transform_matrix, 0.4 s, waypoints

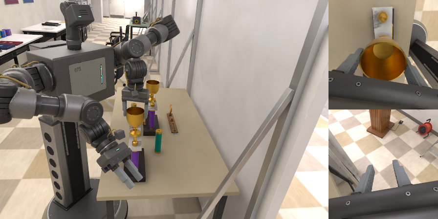R 616 -287 269, 82 -4 -57, 11 -97 22, 40. L 395 12 303, 1 0 -100, -93 -38 -1, 84. Base. Camera 930 -713 786, -42 79 -45, 86 50 7
right matrix: 0.560 0.107 0.821 0.616 0.241 -0.970 -0.037 -0.287 0.792 0.219 -0.569 0.269; gripper: 0.040
left matrix: 0.376 -0.927 0.008 0.395 -0.927 -0.376 0.001 0.012 0.002 -0.008 -1.000 0.303; gripper: 0.084
base: 0.000 0.000 0.000

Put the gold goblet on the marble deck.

right matrix: 0.560 0.107 0.821 0.616 0.240 -0.970 -0.037 -0.287 0.793 0.218 -0.569 0.269
left matrix: 0.119 -0.993 0.006 0.395 -0.993 -0.119 -0.001 0.012 0.001 -0.006 -1.000 0.300; gripper: 0.074
